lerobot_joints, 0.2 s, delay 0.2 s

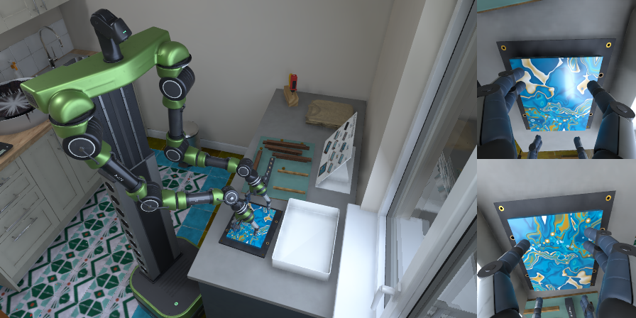R joints -51 17 65 -28 -51 -132, 448 173 83, -1 0 -100, -96 -27 1, 84, tips 0 -51 146, 12 50 147, -12 50 147. L joints 24 -16 102 14 -48 159, 402 345 85, 0 0 -100, 99 15 0, 98, tips 0 58 147, 12 -57 148, -12 -57 148. Torso joints 799. Base. Camera 1065 -599 1443, -47 57 -67, 79 61 -3
{"right_j1.pos": -51.3, "right_j2.pos": 17.1, "right_j3.pos": 64.7, "right_j4.pos": -28.4, "right_j5.pos": -51.3, "right_j6.pos": -132.3, "right_grip.pos": 66, "right_thumb_x.pos": 0.0, "right_thumb_y.pos": -50.8, "right_thumb_z.pos": 145.7, "right_index_x.pos": 11.5, "right_index_y.pos": 50.1, "right_index_z.pos": 147.0, "right_middle_x.pos": -11.5, "right_middle_y.pos": 50.1, "right_middle_z.pos": 147.0, "left_j1.pos": 24.3, "left_j2.pos": -15.5, "left_j3.pos": 101.7, "left_j4.pos": 13.6, "left_j5.pos": -47.9, "left_j6.pos": 158.7, "left_grip.pos": 78, "left_thumb_x.pos": 0.0, "left_thumb_y.pos": 58.4, "left_thumb_z.pos": 146.7, "left_index_x.pos": 11.5, "left_index_y.pos": -56.9, "left_index_z.pos": 148.0, "left_middle_x.pos": -11.5, "left_middle_y.pos": -57.0, "left_middle_z.pos": 147.9, "t1.pos": 799.0, "forward.pos": 0.0, "left.pos": 0.0, "turn_left.pos": 0.0}

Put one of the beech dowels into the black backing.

{"right_j1.pos": -51.3, "right_j2.pos": 17.1, "right_j3.pos": 64.6, "right_j4.pos": -28.5, "right_j5.pos": -51.2, "right_j6.pos": -132.3, "right_grip.pos": 67, "right_thumb_x.pos": 0.0, "right_thumb_y.pos": -50.5, "right_thumb_z.pos": 145.8, "right_index_x.pos": 11.5, "right_index_y.pos": 50.5, "right_index_z.pos": 147.0, "right_middle_x.pos": -11.5, "right_middle_y.pos": 49.8, "right_middle_z.pos": 146.8, "left_j1.pos": 24.3, "left_j2.pos": -15.5, "left_j3.pos": 101.6, "left_j4.pos": 13.6, "left_j5.pos": -47.9, "left_j6.pos": 158.6, "left_grip.pos": 100, "left_thumb_x.pos": 0.0, "left_thumb_y.pos": 74.8, "left_thumb_z.pos": 145.8, "left_index_x.pos": 11.5, "left_index_y.pos": -73.9, "left_index_z.pos": 147.2, "left_middle_x.pos": -11.5, "left_middle_y.pos": -73.5, "left_middle_z.pos": 146.9, "t1.pos": 799.0, "forward.pos": 0.0, "left.pos": 0.0, "turn_left.pos": 0.0}
